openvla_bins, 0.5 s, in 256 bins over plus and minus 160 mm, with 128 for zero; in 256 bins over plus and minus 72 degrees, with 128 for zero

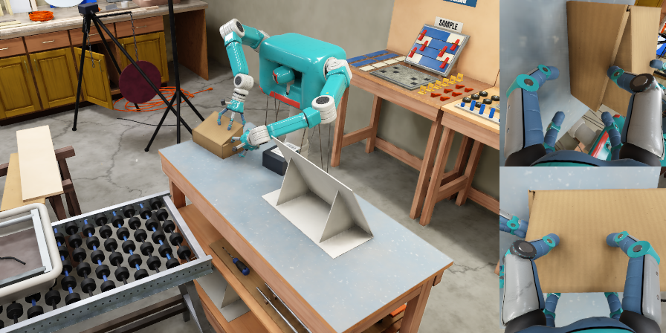R -93 -188 2095, -31 92 26, 1 -27 96, 82, tips 0 -48 123, 48 0 123, 0 47 124, -48 0 123. L -30 -100 2037, -35 13 93, -91 -30 -30, 85, tips 0 50 123, 49 0 123, 0 -48 123, -49 0 123. Base. Camera 1067, 0 -84 -54

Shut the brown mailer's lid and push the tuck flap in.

130 130 133 124 124 130 161 128 128 128 128 128 129 128 128 128 128 128 128 128 128 128 128 128 128 141 128 127 128 128 128 128 128 128 128 128 128 128 128 128 128
